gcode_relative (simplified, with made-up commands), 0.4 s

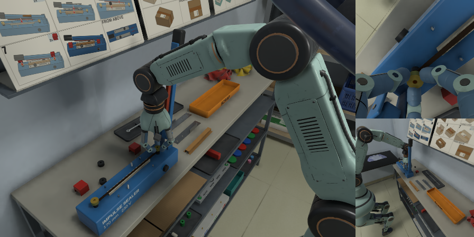R 475 -5 930, 0 -5 -100, 97 23 -2, 14, tips 0 -15 146, 13 8 146, -14 7 145. Base. Camera 51 494 1489, 47 -68 -57, -82 -58 1

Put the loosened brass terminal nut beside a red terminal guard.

G91 G1 X0.1 Y0.3 Z0.8 A0.0 B0.0 C17.7 S0.0
M100 (thumb) 0.0 -0.8 1.5
M100 (index) 2.4 1.0 1.5
M100 (middle) -1.3 2.1 2.4
